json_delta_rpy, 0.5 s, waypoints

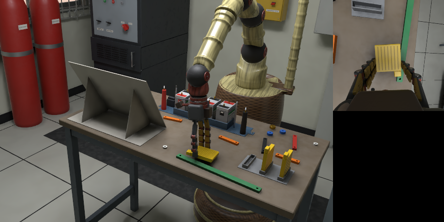R 742 8 37, 12 15 -98, 99 -1 12, 77. Base. Camera 1799 413 713, -80 -42 -42, -47 88 2

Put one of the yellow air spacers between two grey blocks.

{"arm": {"position": {"x": -21.2, "y": 5.6, "z": 48.9}, "rotation": {"roll": -24.0, "pitch": 1.2, "yaw": 4.3}, "grip": 0.47}, "base": {"forward": 0.0, "left": 0.1, "turn_left": 0.0}}
